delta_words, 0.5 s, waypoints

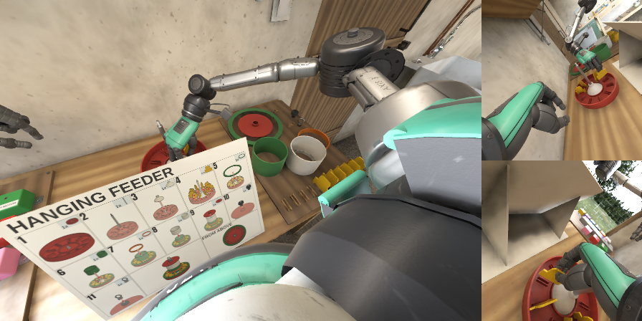R -159 415 308, -6 99 -9, -61 -11 -78, 0, tips 15 40 124, 23 54 125, 5 54 125, -10 42 56, -22 42 51. L -475 279 260, 25 94 23, -70 34 -62, 5, tips 15 -33 125, 16 -61 126, 6 -44 75, -10 -40 66, -22 -39 60. Base. Head -31 50. Camera 518, 2 80 60, 100 -3 0

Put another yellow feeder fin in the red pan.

R right 3 down 26 near 2 tipaway 1 cw 1t503520492i498489495m500491495r500499500l500500500 L right 0 tipaway 0 close 1t500500500i500500500m500500499r500500500l500500500 B500500500
